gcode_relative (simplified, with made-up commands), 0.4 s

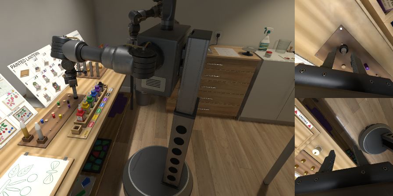R 416 -443 174, 0 0 -100, -98 18 0, 50. L 599 93 44, 0 0 -100, -71 71 0, 41. Base. Camera -164 882 668, 26 -80 -54, -94 -34 5

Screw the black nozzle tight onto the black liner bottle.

T2 G91 G1 X0.2 Y-0.6 Z-24.1 A0.1 B0.1 C0.0 S15.2
